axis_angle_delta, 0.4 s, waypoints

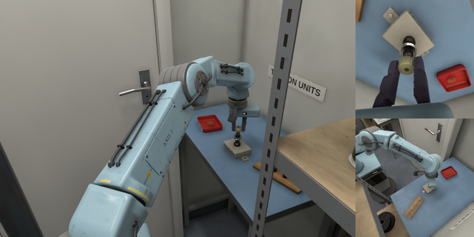R 584 453 106, -1 0 -100, -88 47 1, 23. Camera 126 -249 609, 28 83 -49, 94 -35 -5

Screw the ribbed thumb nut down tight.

position: 0.8 0.5 -0.2; rotation: 0.00 0.00 -1.00 51.5; gripper: 0.0
